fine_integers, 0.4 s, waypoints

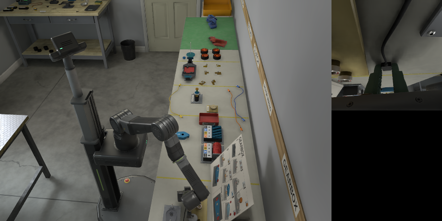R 458 -281 17, -13 70 -70, -98 -18 0, 17. Base. Camera 526 -1192 1350, -13 77 -63, 99 13 -5
45821,-28099,1714,-19393,16111,8113,1727,0,0,0

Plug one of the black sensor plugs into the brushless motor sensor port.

45860,-28124,2812,-19401,16106,8115,0,3,-1,0
